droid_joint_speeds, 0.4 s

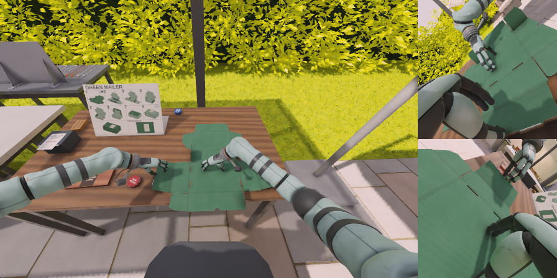R joints 43 19 -38 73 90 -77 -30, 481 -20 13, 1 3 -100, 7 100 3, 81, tips 13 -11 102, 18 89 104, 4 89 105. L joints 40 68 -59 98 124 -37 -51, 444 223 55, 8 -19 -98, -36 91 -21, 34, tips 10 -12 105, 18 -59 105, 3 -59 105. Torso joints 291. Base. Head 0 42. Camera 112 2 620, 69 0 -72, 0 -100 0

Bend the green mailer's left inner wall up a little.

[0.00, 0.00, 0.00, 0.01, 0.00, 0.00, 0.01, 0.10, 0.000, 0.000, 0.000, 0.000, 0.000, 0.000, 0.000, 0.000, 0.000, 0.55, 0.02, -0.50, 0.19, -0.60, 0.03, 0.90, 0.61, 0.004, 0.007, -0.002, 0.000, -0.015, 0.000, 0.000, -0.015, 0.000, -0.002, 0.000, 0.000, 0.000, 0.00, 0.00]
